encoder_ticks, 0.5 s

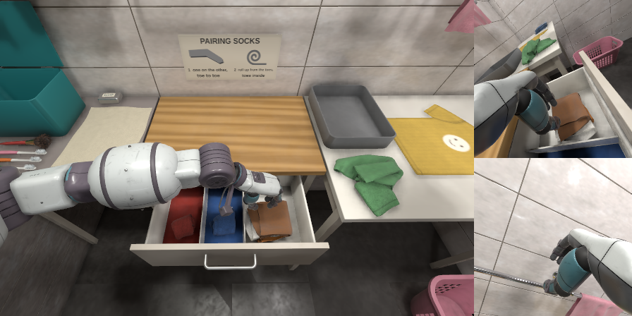R joints 135 67 -78 94 66 -59 43, 837 -451 1426, 52 10 -85, 85 -16 50, 52, tips 22 22 153, 30 94 155, 6 94 154. L joints 80 38 -84 121 54 -50 6, 502 -79 792, 1 -6 -100, -23 97 -6, 26, tips 21 -34 153, 30 -81 155, 6 -81 154. Torso joints 454. Base. Head 0 52. Camera 204 0 1404, 62 0 -79, 0 -100 0
3579,2812,1164,3116,2801,1376,2535,52,22,22,153,30,94,155,6,94,154,2959,2486,1094,3422,2664,1482,2113,26,21,-34,153,30,-81,155,6,-81,154,454,0,0,2048,2048,2639

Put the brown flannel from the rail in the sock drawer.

3579,2812,1164,3116,2801,1376,2535,53,22,21,153,30,94,155,6,94,154,2905,2496,1100,3391,2616,1563,2106,26,21,-35,153,30,-81,155,6,-81,155,454,0,0,2048,2048,2639
